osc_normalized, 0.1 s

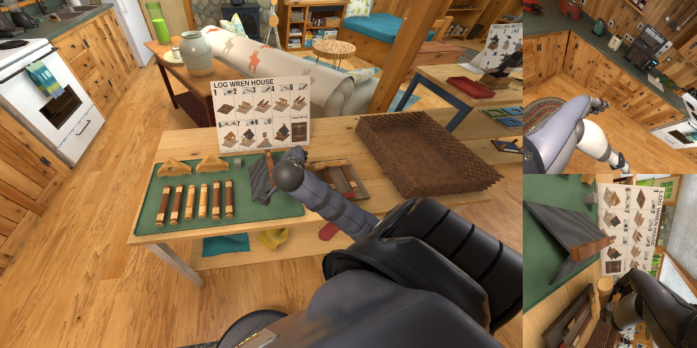R 402 -439 143, -17 -72 -67, 98 -21 -2, 11, tips 15 29 124, 15 65 125, 7 45 63, -10 42 56, -22 42 51. L 485 384 507, 89 -7 -45, 6 -96 28, 96, tips 15 12 123, 21 -106 124, 4 -106 125, -13 -107 122, -28 -104 102. Base. Head -36 48. Camera 134 -76 622, 53 -37 -76, -58 -81 -1

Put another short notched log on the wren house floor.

[-0.067, -0.124, -0.029, -0.007, 0.022, -0.062, 1.00, 0.000, 0.000, 0.000, 0.000, 0.000, 0.000, 0.000, 0.000, 0.000, 0.000, 0.000, 0.000, 0.000, 0.000, 0.000, 0.000, 0.000, 0.000, 0.000, 0.000, 0.000, -1.00, 0.000, 0.000, 0.000, 0.000, 0.000, 0.000, 0.000, 0.000, 0.000, 0.000, 0.000, 0.000, 0.000, 0.000, 0.000, 0.000, 0.000, 0.000, 0.000, 0.000]
